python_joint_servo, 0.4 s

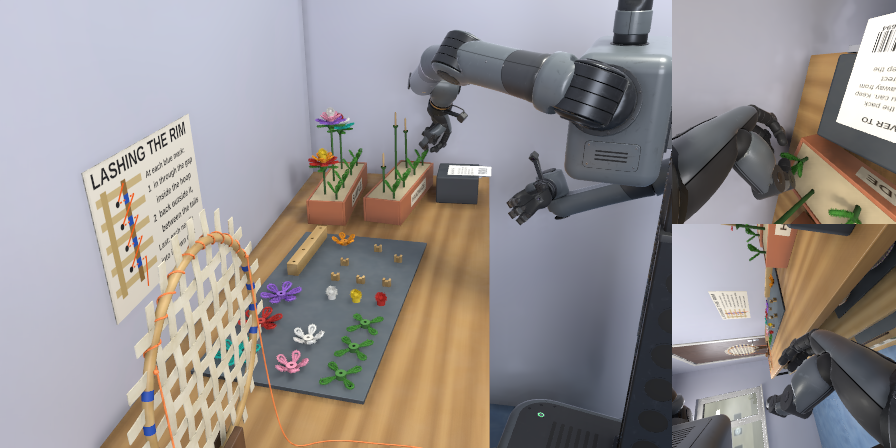R joints -43 15 -10 111 -75 83 -160, 218 -57 941, -34 83 44, 64 55 -53, 50, tips 17 13 124, 27 79 125, 6 80 125, -16 80 121. L joints 106 3 -107 52 -66 38 137, 553 -248 963, 50 21 -84, 10 95 30, 8, tips 17 -29 107, 25 -64 109, 6 -43 74, -13 -40 66. Torso joints 683. Base. Camera -25 1328 1491, 45 -79 -41, -88 -47 -5
right.servo_j([-0.755, 0.267, -0.177, 1.932, -1.314, 1.441, -2.798])
right.gripper.move(0.050)
right.move_thumb(0.017, 0.013, 0.124)
right.move_index(0.027, 0.079, 0.125)
right.move_middle(0.006, 0.080, 0.125)
right.move_ring(-0.016, 0.080, 0.121)
left.servo_j([1.842, 0.055, -1.865, 0.912, -1.150, 0.655, 2.390])
left.gripper.move(0.008)
left.move_thumb(0.017, -0.029, 0.107)
left.move_index(0.025, -0.064, 0.109)
left.move_middle(0.006, -0.043, 0.074)
left.move_ring(-0.013, -0.040, 0.066)
torso.move(0.683)
base.move(0.000, 0.000, 0.000)

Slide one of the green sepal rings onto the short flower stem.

right.move_middle(0.006, 0.081, 0.125)
left.servo_j([1.815, 0.095, -1.761, 0.897, -1.047, 0.869, 2.083])
left.gripper.move(0.015)
left.move_thumb(0.017, -0.024, 0.108)
left.move_index(0.025, -0.068, 0.109)
